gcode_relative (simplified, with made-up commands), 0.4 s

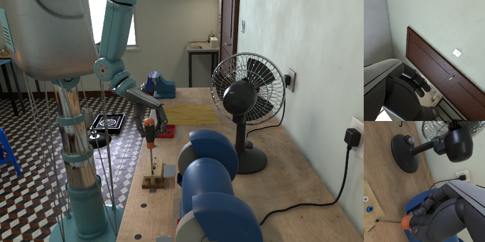R 65 -607 190, -22 -38 -90, 89 -46 -2, 22, tips 14 27 125, 21 62 124, 4 66 124. L 380 298 253, 71 25 -65, -64 -13 -75, 31, tips 15 -24 124, 21 -70 126, 4 -70 125. Base. Camera -322 -1303 577, 54 74 -41, 80 -59 -2

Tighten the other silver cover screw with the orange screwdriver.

T1 G91 G1 X-1.4 Y0.8 Z3.1 A-0.2 B-0.1 C10.6 S6.6
T2 G91 G1 X0.0 Y0.0 Z0.0 A0.0 B0.0 C0.0 S30.9
